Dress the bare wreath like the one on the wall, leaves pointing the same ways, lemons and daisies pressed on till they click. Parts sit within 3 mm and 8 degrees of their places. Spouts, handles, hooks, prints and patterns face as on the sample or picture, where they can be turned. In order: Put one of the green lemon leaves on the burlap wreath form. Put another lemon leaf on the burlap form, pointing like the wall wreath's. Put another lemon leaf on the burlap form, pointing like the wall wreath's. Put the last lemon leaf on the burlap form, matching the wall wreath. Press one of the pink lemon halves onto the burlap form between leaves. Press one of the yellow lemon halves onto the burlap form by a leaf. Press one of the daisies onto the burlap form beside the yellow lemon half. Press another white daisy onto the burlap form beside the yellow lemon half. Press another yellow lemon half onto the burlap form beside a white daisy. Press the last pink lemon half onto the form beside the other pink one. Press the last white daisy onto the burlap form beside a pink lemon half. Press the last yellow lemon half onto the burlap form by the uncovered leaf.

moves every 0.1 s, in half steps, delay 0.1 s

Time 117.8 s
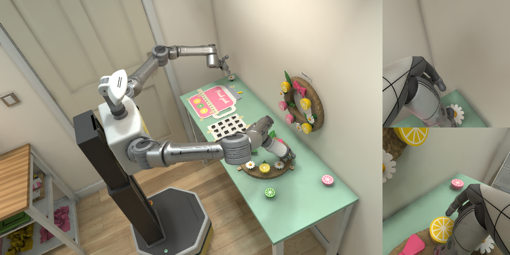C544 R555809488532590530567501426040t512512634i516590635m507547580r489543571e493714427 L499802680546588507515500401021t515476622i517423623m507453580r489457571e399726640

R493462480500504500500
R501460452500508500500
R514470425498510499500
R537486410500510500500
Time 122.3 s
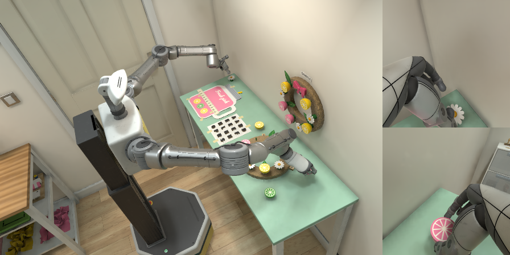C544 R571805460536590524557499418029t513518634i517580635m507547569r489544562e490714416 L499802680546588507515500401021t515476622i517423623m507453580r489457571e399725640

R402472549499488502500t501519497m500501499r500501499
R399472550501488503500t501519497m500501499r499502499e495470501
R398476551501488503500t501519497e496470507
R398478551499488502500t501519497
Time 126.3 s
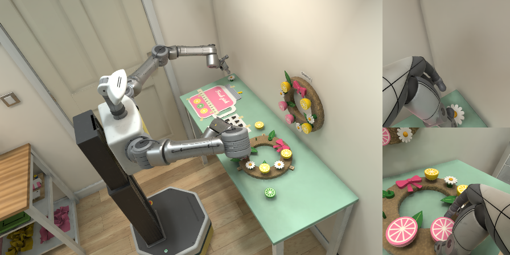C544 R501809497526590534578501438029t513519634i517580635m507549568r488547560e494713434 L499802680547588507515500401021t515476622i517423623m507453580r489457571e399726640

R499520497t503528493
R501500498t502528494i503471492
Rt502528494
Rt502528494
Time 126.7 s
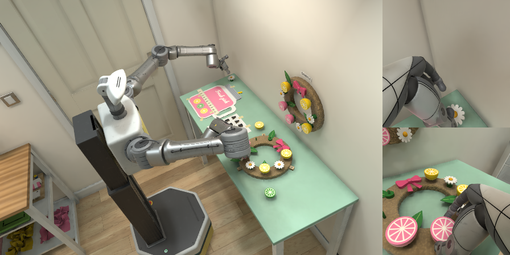C544 R501809497526590534578501437029t513518634i517579635m507549568r488547560e494713434 L499802680547588507515500401021t515476622i517423623m507453580r489457571e399726640

Rt502529493
Rt502530493
Rt502530493
R498502499t501517498i501484497
R498504499t500501500i500498500
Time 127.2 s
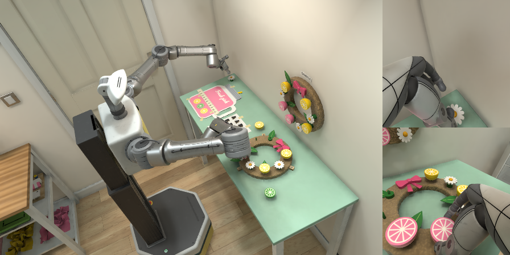C544 R501809497526590534578501438030t513517634i517579635m507549568r488547560e494713434 L499802680546588507515500401021t515476622i517423623m507453580r489457571e399726640

Rt500499500i500501500
hold
R498500499t500499500
R497496498i501500500
Rt499496500i500504500
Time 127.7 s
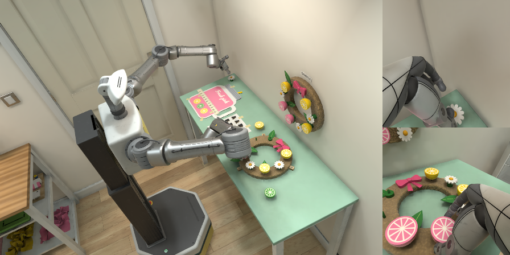C544 R501809497526590534578501438033t513515634i517581635m507549568r488547560e494713434 L499803680546588507515500401021t515476622i517423623m507453580r489457571e399726640

R498496499t499494500i500509500m500499505r500498505
Rt499496500i499509500m500499506r500499505
Rt500499500i500505500m500500506r500499506
Rt500501500m500500506r501499505
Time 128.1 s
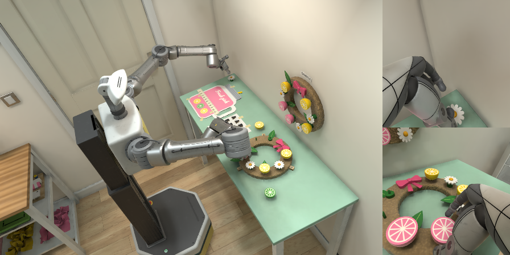C544 R501809497526590534578501438042t512510634i517589635m507548572r488546564e494713434 L499802680546588507515500401021t515476622i517423623m507453580r489457571e399726640

Ri500499500m500500506r501499505 Lt500500501i500499502
Rm500499505r500498504 Lt499505506i499492507
Lt496516511i498479511
Rr500499501 Lt494528510i499471508
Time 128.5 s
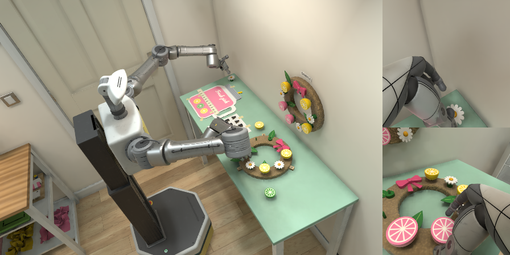C544 R501809497526590534578501438041t512511634i517590635m507547579r489544570e494713434 L499802680546588507515500401024t515477624i517420627m507453580r489457571e399726640

Lt495528504i501478503
Li501488500
Li501495500
hold
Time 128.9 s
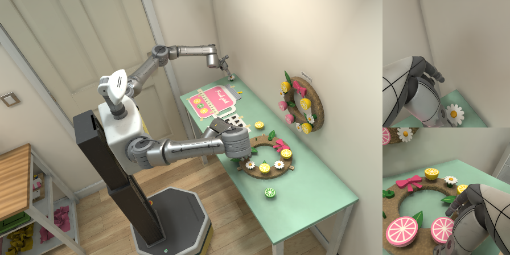C544 R501809497526590534578501438041t512511634i517590635m507547580r489543571e494713434 L499802680546588507515500401070t509508633i516390635m507453580r489457571e399726640

hold
R500482493 L498516496t501495501i500502501
R504466486 L498536496t501491501i499505501
R515458467 L498540496t502489501i500508501
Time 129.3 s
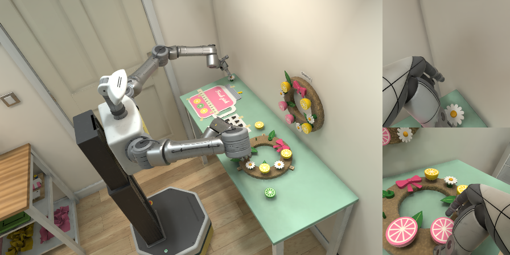C544 R501808496526590534578501438041t512511634i517590635m507547580r489543571e494712433 L499804680546588507515500401071t509509633i517390635m507453580r489457571e399726640

R526456443 L499532497t502489500i500509500
R534462422498500499500 L498516496t502490500i500510500
R540472412 L498502496t502491500i500510500
R542480409e456472402 Lt501496500i500509500
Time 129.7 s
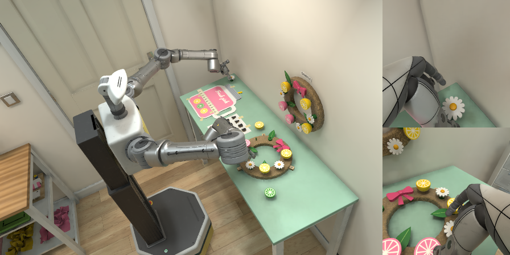C544 R506799486526591534578501438041t512511634i517590635m507547580r489543571e489704419 L499811680546588507515500401051t511494634i516401636m507453580r489457571e401730639

R543486407e451476406 Lt501497500i500503500
R544488410e448484414 Lt501498500i500503500
R544490410e445490419 Lt500497500m500500499r500500499
R542492409e444494425 Lt500501500i500499500m499500500r501500500
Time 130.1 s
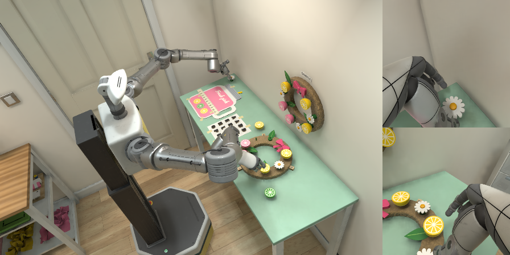C544 R515796466526591534578501438041t512511634i517590635m507547580r489543571e478699397 L499811680546588507515500401042t512489634i516409636m507453580r489457571e401730639

R539494409 Li500499500r500500501
R535494421499500497500 Lt500498500i500503500m500500499r500500499
R529494436 Lt500497500m500500497r500500497
R523496453
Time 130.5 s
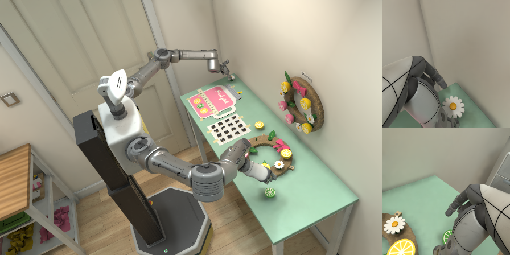C544 R524795448526591534578500438041t512511634i517590635m507547580r489543571e466698382 L499811680546588507515500401041t512489634i516410636m506453580r489457571e401731639

R514498469 Lt500501500i500499500m500500502r500500501
R505498484 Lt500501500
hold
Lr500500501
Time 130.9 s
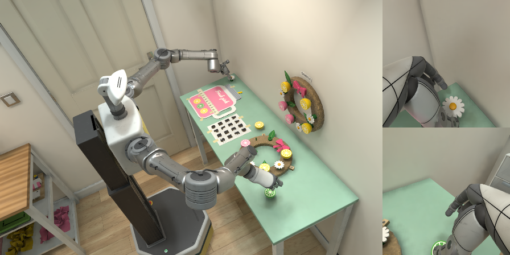C544 R528794440526590533578500438041t512511634i517590635m507547580r489543571e461698378 L499811680546588507515500401039t512487634i516412636m507453580r489457570e401731639

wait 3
R497498501
R498498503
L496498500
hold
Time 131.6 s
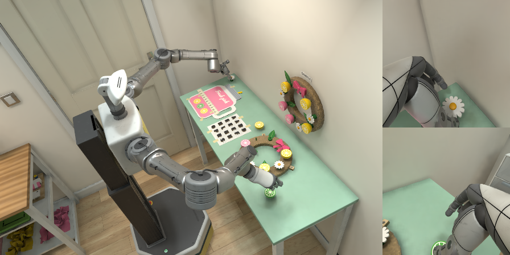C544 R528794440527590533578500438041t512511634i517590635m507547580r489543571e461698378 L499811680546588507515500401039t512487634i516411636m507453580r489457571e401731639

hold
hold
L501506498
L503514499
L507520500
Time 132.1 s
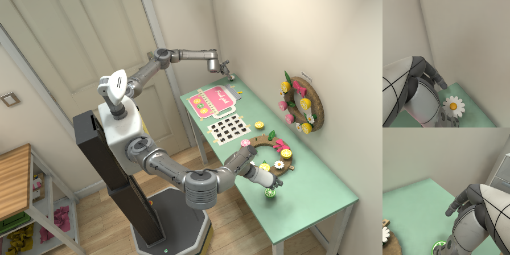C544 R528794441527590533578500438041t512511634i517590635m507547580r489543571e461698378 L499812680546588507515500401039t512487634i516411636m507453580r489457571e401731639

L507522500i500501500
L504518500t501497500i500504500
L502512501t501493500i500508500
L500504500t502491500i500510500
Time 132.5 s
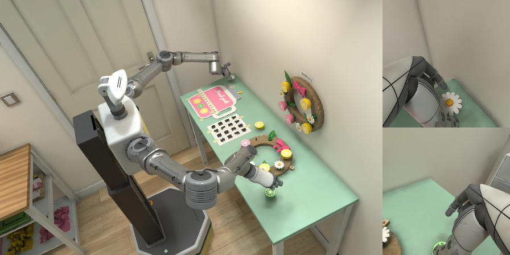C544 R528794441527590533578500438041t512511634i517590635m507547580r489543571e461698378 L501816680546588507515500401038t512487634i516413636m507453580r489457571e404734637

L498500499t502492500
Lt501497500i500503499
Lt500498499i501508498m500500499r500500499
Lt500491498i501515497m500500496r500500497
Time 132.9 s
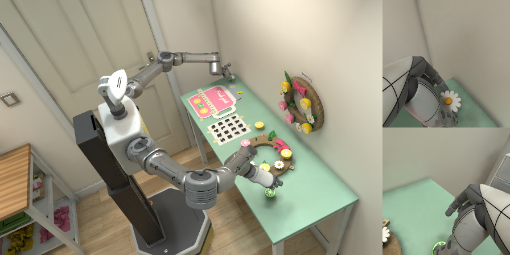C544 R528794441527590533578500438041t512511634i517590635m507547580r489543571e461698378 L501817680546588507515500401028t513480634i516419636m507453580r489457571e404735637

Lt501483497i502519496
L497496498t501482497m500500497r500500497
L499484486500502500500t502480496i502518496m500500497r500500497
L501474470t501480496m500500497r500500497
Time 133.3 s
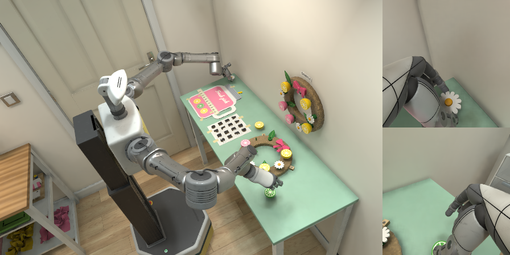C544 R528794441527590533578500438041t512511634i517590635m507547580r489543571e461698378 L501817680546588507515500401027t513481634i517423635m507453576r489457568e404735637

L506472443t501480497m500500497r500500497
L510474416500502500500t501481497m500500497r500499497
L515476400t501481497m500500497r500499497
L513482394500502500500t501481496m500500497r500499497
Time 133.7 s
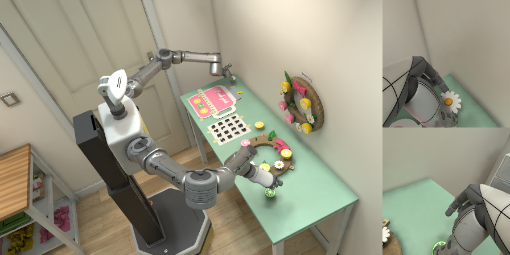C544 R528794441527590533578500438041t512511634i517590635m507547580r489543571e461698378 L502812669547588507514500401027t513480634i517423635m507453572r489456564e404730637

L515484391500504500500t501481496m500500497r500499498
L514486390t501481496m500499498
L514486390t501481496m500499498r500498499
L515490388499502502500t501481496m500499499
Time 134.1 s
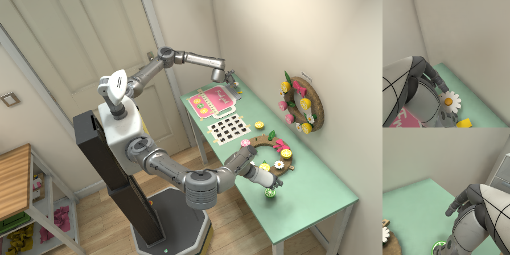C544 R528794441527590533578500438041t512511634i517590635m507547580r489543571e461698378 L506809646547588506512501401027t514480634i517423635m507453569r489455561e409727634

L515490391499504502500t501481496
L514490390t501481496
L513490391498502499500t501482496
L513490391498502499500t501482496
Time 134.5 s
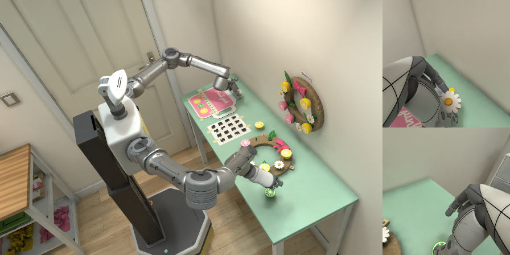C544 R528795441527590533578500438041t512511634i517590635m507547580r489543571e461698378 L509807622547588505510501401027t514480634i517422635m507452568r489453560e417726628

L512490393t501481496
L514490392500504500500t501481497
L514492392t501481497
L512494393t501481497
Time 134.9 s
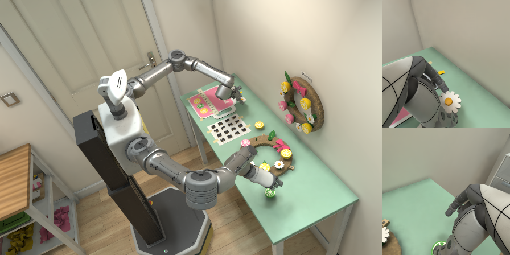C544 R528795440527590533578500438041t512511634i517590635m507547580r489543571e461698378 L512805598547588504508500400027t514480634i517423635m507452568r489453560e427727618

L512492393499502502500t501481496
L513492394t501481496
L513492394500504500500t501481496
L513492391t501481496
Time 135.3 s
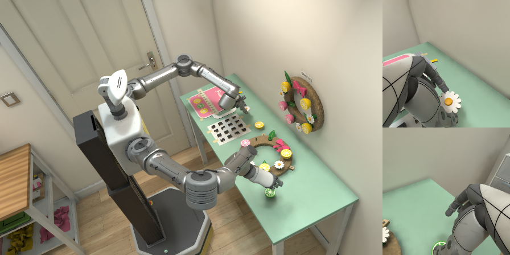C544 R528795440527590533578500438041t512511634i517590635m507547580r489543571e461698378 L515803575547588503507500400027t514480634i517423635m507452568r489453560e438728604

L512492393t501481496
L512496393498502499500t501481496
L513496394498504499500t501481496
L512496396t501481496
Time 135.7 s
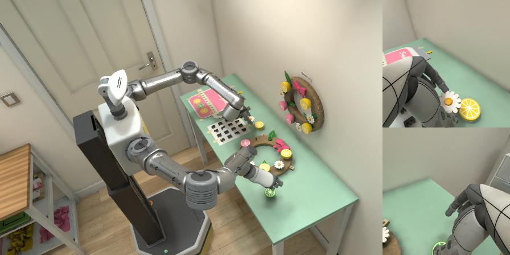C544 R528795440527590533578500438041t512511634i517590635m507547580r489543571e461698378 L519802551547588502505500400027t514480634i517423635m507452568r489453560e446730586

L510496404500504500500t501481496
L507498421t501481496
L505502445t501481496
L501506466t501481496
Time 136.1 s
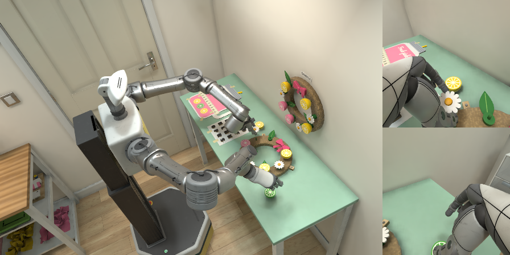C544 R528795440527590533578500438041t512511634i517590635m507547580r489543571e461698378 L521802531547588502503500400027t514480634i517423635m507452568r489453560e450731569

R496498502 L499504486t501481496
Lt501481496
Lt501481496
Lt501481496
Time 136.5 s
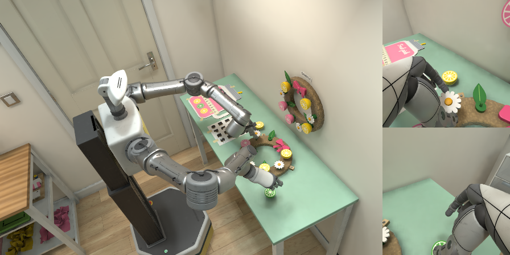C544 R528795441527590533578500438041t512511634i517590635m507547580r489543571e462698378 L522803526547588501503500400027t514480634i517423635m507452568r489453560e451732564

L497498501t501481496
Lt501481496
L497500501t502476494i503524493
L495502504498496499500t502475494i503526493
L495504504498494499500t502475494
L495504504498496499500t502475494
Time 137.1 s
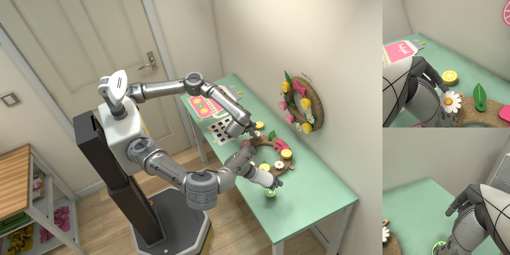C544 R528795440527590533578500438041t512511634i517590635m507547580r489543571e461698378 L522804526547588501504500400027t514480634i517423635m507452568r489453560e451733564

L495506501t502476494
L497508501t502477495i503524493
L497508501500498500500t501479496i502522494
L497508501t501480496i502521494
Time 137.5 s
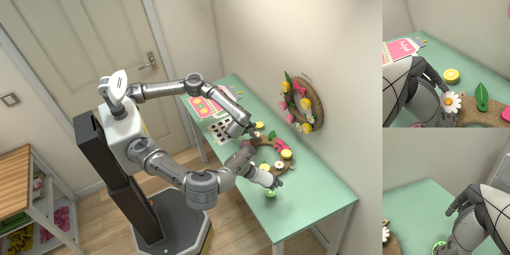C544 R528795440527590533578500438041t512511634i517590635m507547580r489543571e461698378 L522806526547588502506499400027t514480634i517423636m507452568r489453560e451734564

L497510501t501480496
L497510501t501481496i502520495
L496510500t501481496i502519495
L496508500t501480496
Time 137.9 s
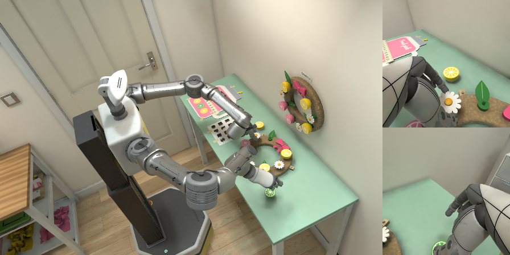C544 R528795440527590533578500438041t512511634i517590635m507547580r489543571e461698378 L522808526547588502507499400027t513481634i516423635m507452568r489453560e451735563

L497508501t501479496
L497508501t501490498i502510498
L497504501t500501500i500501500
L497498501i499500500
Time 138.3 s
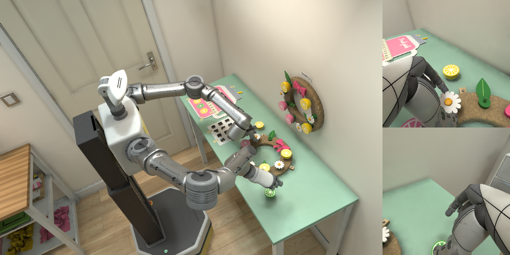C544 R528795440527590533578500438041t512511634i517590635m507547580r489543571e461698378 L521811526547588502507499400027t513481634i516423635m507452568r489453560e450737562

L497492501t500501500i499500500
L497488501i500499500
L498486499t500501500
L498486499t500503500i501497500
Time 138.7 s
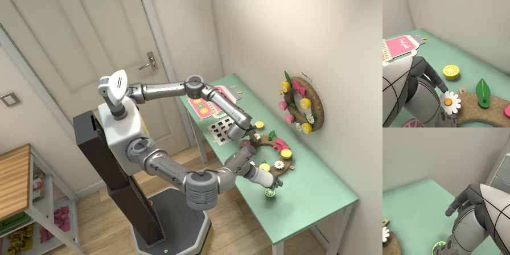C544 R528795440527590533578500438041t512511634i517590635m507547580r489543571e461698378 L521810526547588502507499400031t513483634i515421636m507452568r489453560e451736562

L497488501t501498501i501504500m500501513r500503511
L497490501t501493501i500506500
Lt502489500i500506500
Lt501494499i501507499m500500502
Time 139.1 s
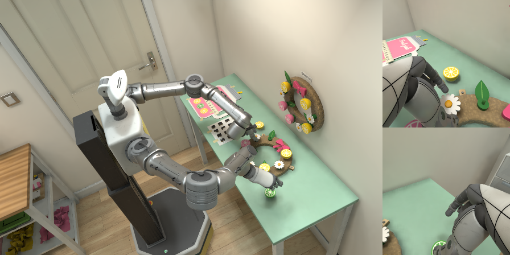C544 R528795440527590533578500438041t512511634i517590635m507547580r489543571e461698378 L522808526547588502507499400027t513481634i516423636m507453578r490456569e451735563

L496500502t501485497i502517496m500500497r500500498
Lt500499500i499500500m499500500r500501500
L497502501t500498500i500501500m500500501r500500501
L497506501t499504501i499492501
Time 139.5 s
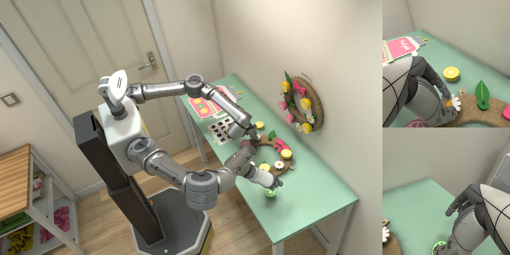C544 R528795440527590533578500438041t512511634i517590635m507547580r489543571e461698378 L521808526547588502507499400008t516469633i517435634m507453578r489457570e451735563

L497508501i500495501
L497512501i499494501
L497516501
L497520501t500503501i499496501
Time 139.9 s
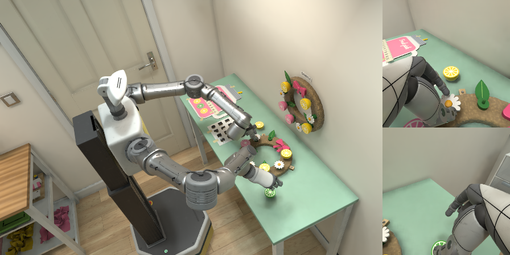C544 R528794440527590533578500438041t512511634i517590635m507547580r489543571e462698378 L521808526548588502507499400013t515470633i517429635m507453580r489456572e451736562

L499524502
L499500502t499504502i498495501
Lt499505502
hold
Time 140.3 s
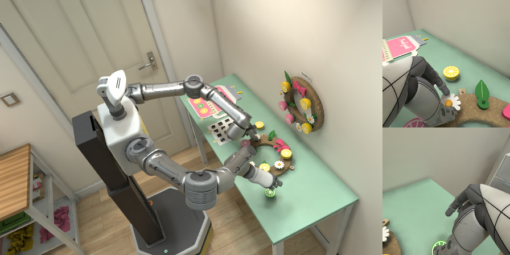C544 R528795440527590533578500438041t512511634i517590635m507547580r489543571e462698378 L521808526548588502507499400014t515470634i517427635m507453580r489456572e451735562

Lt500500499i500501500
hold
hold
L497492501t500502500i501499499
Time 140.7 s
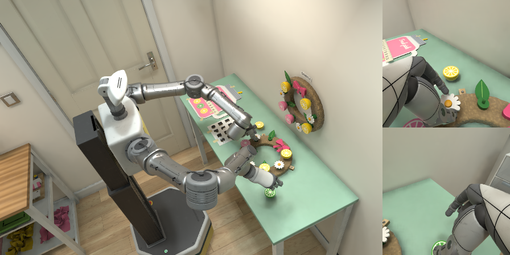C544 R528795440527590533578500438041t512511634i517590635m507547580r489543571e461698378 L522809526547588502507499400018t515473634i516425636m507453580r489456572e451735562

L496488502t499505500i500495499
L496490502t499508500i500491500
Lt499507500
hold
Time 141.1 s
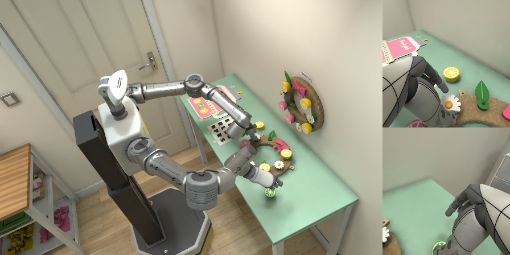C544 R528795440527590533578500438041t512511634i517590635m507547580r489543571e461698378 L521807526547588502507499400025t514478634i516420635m507453580r489456572e451735563

hold
L502488513500504500500
L503480530500510500500t499504500i500497500
L509482556501516498500t499507500i500494500
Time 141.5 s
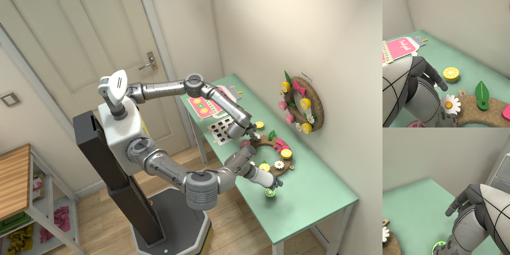C544 R528795440527590533578500438041t512511634i517590635m507547580r489543571e461698378 L522807527547588502505499400031t513482634i516416636m507453580r489456572e451734564

L514490578501520498500
L518496592500522500500
L519504594500524500500t500501500
L515516581500524500500i500499500
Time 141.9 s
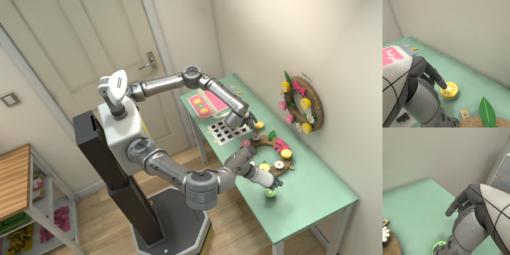C544 R528795441527590533578500438041t512511634i517590635m507547580r489543571e461698378 L525804542547588496491500400040t512488634i516411636m507453580r489456572e448730579

L509524563500522500500
L504526537500518500500
L502522517501512498500
L498514503501506498500
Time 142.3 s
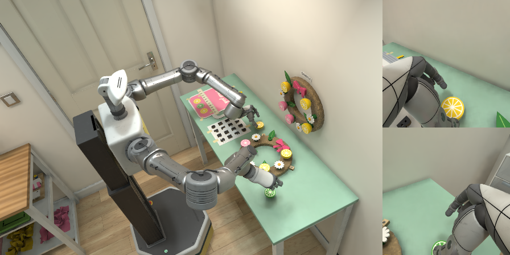C544 R528795441527590533578500438041t512511634i517590635m507547580r489543571e461698378 L528809555546588488475500403041t512489634i516410636m507453580r489456572e444730592

L497504501
hold
hold
hold
L499508502
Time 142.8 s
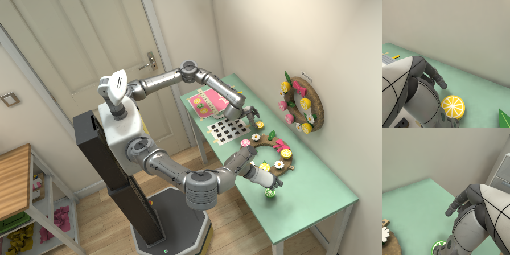C544 R528795440527590533578500438041t512511634i517590635m507547580r489543571e461698378 L528811555546588487473500404041t512489634i516410636m507453580r489456572e443731593

L502516501
L505522499499500502500
L505522499t500501500i500501500
L503518499t500497500i500505500
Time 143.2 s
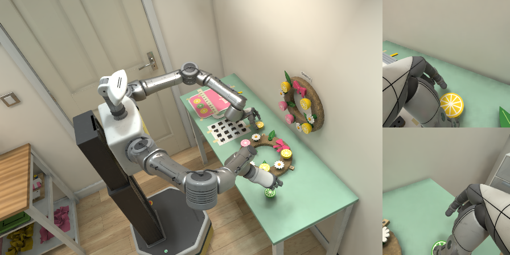C544 R528795440527590533578500438041t512511634i517590635m507547580r489543571e461698378 L530815555545588487473500404041t512489634i516410636m507453580r489456572e444733591

L500512500t501494500i500508500
L498506499t501491500i500510500
Lt501491500i500511500
Lt500502500i500501500
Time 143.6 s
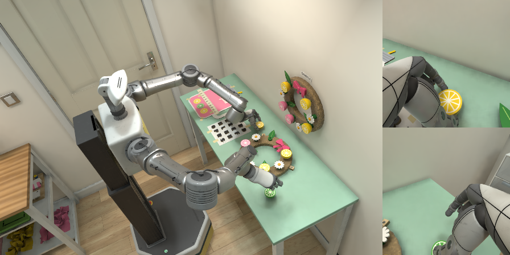C544 R528795441527590533578500438041t512511634i517590635m507547580r489543571e461698378 L530818555545588487473500404031t513483634i516418636m507453580r489456572e444736590

Lt500497499i501507498m500500499r500500499
Lt500489498i502514497m500500497r500500497
Lt501482497i502517496m500500496
L497494501t501482497r500500497
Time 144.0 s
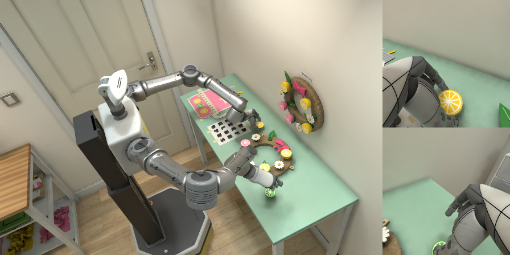C544 R528795440527590533578500438041t512511634i517590635m507547580r489543571e461698378 L530818555545588487473500404031t513484634i517421635m507453578r489456570e444736590

L499480495500502500500t501480497i501518496m500500497r500500497
L504464486500504500500t501481497m500500497r500500497
L511454462500508500500t501481497i502518496m500500497r500500497
L520450435500512500500t501480497m500500497r500500497
